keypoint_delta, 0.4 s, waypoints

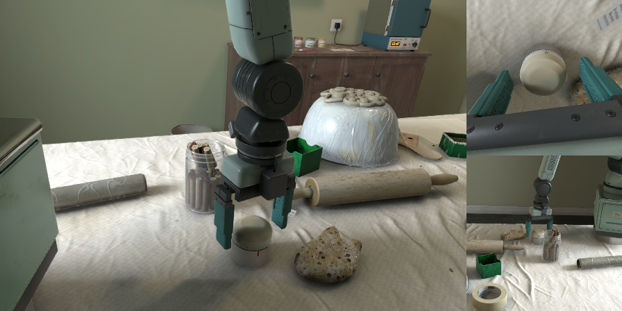R 50 330 444, 0 100 0, 85 0 53, 94. Camera 384, 2 43 90, 100 -6 0

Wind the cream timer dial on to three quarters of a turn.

R500500500534500521466500479
